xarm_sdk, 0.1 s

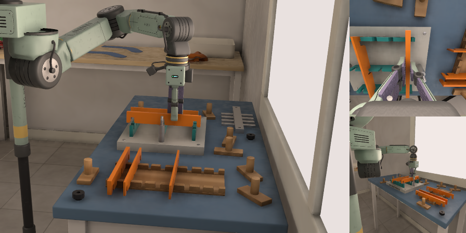R 623 39 99, 0 0 -100, 1 -100 0, 9. Base. Camera 728 -1208 468, -8 95 -29, 99 9 4
arm.set_servo_cartesian([623.0, 39.0, 98.6, 179.9, 0.1, 0.3])
arm.set_gripper_position(64)
base.move(0.0, 0.0, 0.0)

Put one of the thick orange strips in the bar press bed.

arm.set_servo_cartesian([622.0, 39.0, 90.6, 179.9, 0.2, 0.3])
arm.set_gripper_position(0)
base.move(-0.2, 0.0, 0.0)
